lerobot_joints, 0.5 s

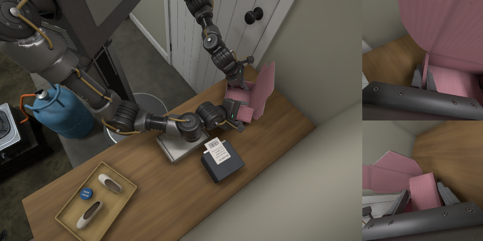R joints 23 0 -14 80 -43 -40 69, 627 -7 79, 56 61 -56, 13 -73 -67, 74. L joints 31 23 -63 89 12 -69 62, 613 173 23, 69 11 -71, 17 -99 1, 6. Torso joints 823. Base. Camera 529 -434 767, -15 39 -91, 91 41 2
{"right_j1.pos": 22.6, "right_j2.pos": 0.2, "right_j3.pos": -14.2, "right_j4.pos": 80.4, "right_j5.pos": -43.1, "right_j6.pos": -40.3, "right_j7.pos": 69.0, "right_grip.pos": 67, "left_j1.pos": 31.3, "left_j2.pos": 22.9, "left_j3.pos": -63.4, "left_j4.pos": 89.3, "left_j5.pos": 12.1, "left_j6.pos": -68.7, "left_j7.pos": 62.0, "left_grip.pos": 6, "t1.pos": 822.9, "forward.pos": 0.0, "left.pos": 0.0, "turn_left.pos": 0.0}

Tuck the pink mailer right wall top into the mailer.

{"right_j1.pos": 20.1, "right_j2.pos": -1.2, "right_j3.pos": -11.6, "right_j4.pos": 79.6, "right_j5.pos": -41.6, "right_j6.pos": -33.1, "right_j7.pos": 69.1, "right_grip.pos": 67, "left_j1.pos": 32.2, "left_j2.pos": 23.2, "left_j3.pos": -66.4, "left_j4.pos": 88.4, "left_j5.pos": 14.8, "left_j6.pos": -67.5, "left_j7.pos": 62.2, "left_grip.pos": 6, "t1.pos": 822.5, "forward.pos": 0.0, "left.pos": 0.0, "turn_left.pos": 0.0}
